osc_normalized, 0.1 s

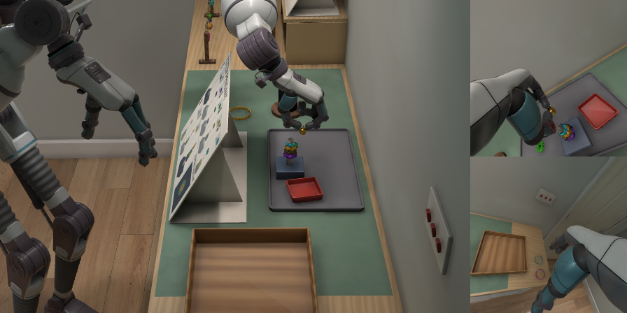R 729 -329 420, 0 0 -100, 100 0 0, 119, tips 21 -14 152, 30 130 154, 6 130 155. L 809 284 140, -1 2 -100, -84 -54 0, 0, tips 25 -43 133, 27 -72 136, 9 -56 80. Base. Camera 1518 -1173 1150, -44 70 -56, 85 52 -2

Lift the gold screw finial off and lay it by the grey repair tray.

[0.000, 0.000, 0.000, 0.000, 0.000, 0.000, -1.00, 0.000, 0.000, 0.000, 0.000, 0.000, 0.000, 0.000, 0.000, 0.000, 0.054, 0.031, -0.061, 0.003, 0.008, -0.254, 1.00, 0.005, -0.006, -0.002, 0.000, 0.000, 0.000, 0.000, -0.001, -0.007, 0.000, 0.000, 0.000]
